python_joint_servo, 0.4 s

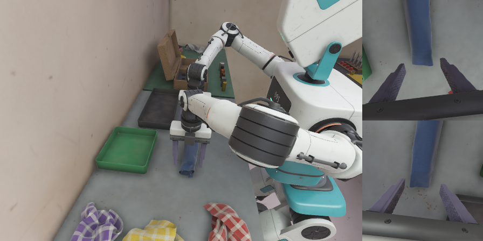R joints 116 29 -115 107 109 -73 -20, 421 -113 67, 0 -1 -100, 100 1 0, 80. L joints 120 27 -120 107 -67 69 -21, 419 109 67, 0 0 -100, -100 -1 0, 80. Torso joints 268. Base. Camera 404 626 624, 7 -81 -58, -99 -12 4
right.servo_j([2.028, 0.509, -2.012, 1.872, 1.900, -1.277, -0.357])
right.gripper.move(0.080)
left.servo_j([2.096, 0.472, -2.094, 1.873, -1.175, 1.206, -0.359])
left.gripper.move(0.080)
torso.move(0.268)
base.move(0.000, 0.000, 0.000)

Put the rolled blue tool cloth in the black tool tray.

right.servo_j([1.993, 0.494, -2.053, 1.890, 1.854, -1.218, -0.329])
right.gripper.move(0.077)
left.servo_j([2.047, 0.455, -2.121, 1.874, -1.225, 1.157, -0.336])
left.gripper.move(0.077)
